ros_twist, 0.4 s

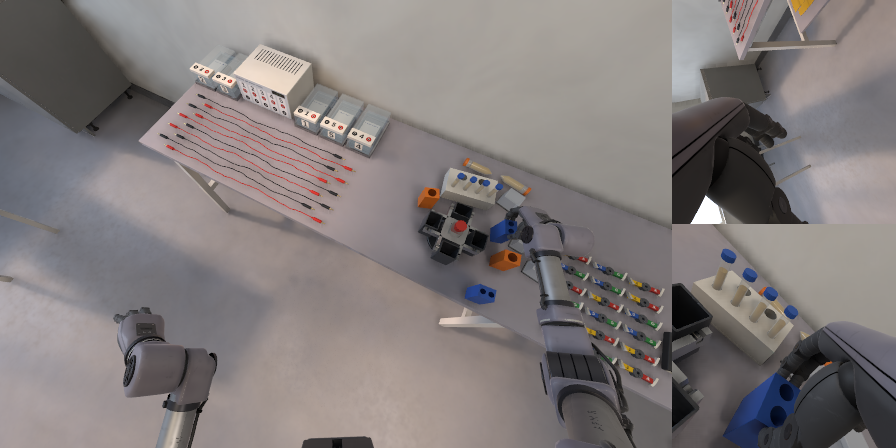R 495 -576 123, 0 0 -100, 97 -24 0, 46, tips 15 16 124, 23 76 125, 5 76 125, -11 40 60, -27 38 54. L 189 449 262, -34 69 -63, -94 -21 27, 96, tips 15 12 123, 26 -105 124, 5 -106 125, -16 -106 122, -40 -102 103. Base. Camera 216 -2 916, 36 -1 -93, -3 -100 0

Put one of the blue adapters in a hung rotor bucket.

right_twist: {linear: {x: -0.042, y: 0.131, z: 0.236}, angular: {x: -0.02, y: 0.02, z: -0.33}}
right_gripper: {position: 0.031}
right_thumb: {thumb_x: 0.000, thumb_y: 0.000, thumb_z: 0.000}
right_index: {index_x: 0.000, index_y: 0.000, index_z: 0.000}
right_middle: {middle_x: 0.000, middle_y: 0.000, middle_z: 0.000}
right_ring: {ring_x: 0.000, ring_y: 0.002, ring_z: -0.004}
right_little: {little_x: 0.000, little_y: 0.002, little_z: -0.003}
left_twist: {linear: {x: 0.000, y: 0.000, z: 0.000}, angular: {x: 0.00, y: 0.00, z: 0.00}}
left_gripper: {position: 0.096}
left_thumb: {thumb_x: 0.000, thumb_y: 0.000, thumb_z: 0.000}
left_index: {index_x: 0.000, index_y: 0.000, index_z: 0.000}
left_middle: {middle_x: 0.000, middle_y: 0.000, middle_z: 0.000}
left_ring: {ring_x: 0.000, ring_y: 0.000, ring_z: 0.000}
left_little: {little_x: 0.000, little_y: 0.000, little_z: 0.000}
cmd_vel: {linear: {x: 0.000, y: 0.000}, angular: {z: 0.000}}
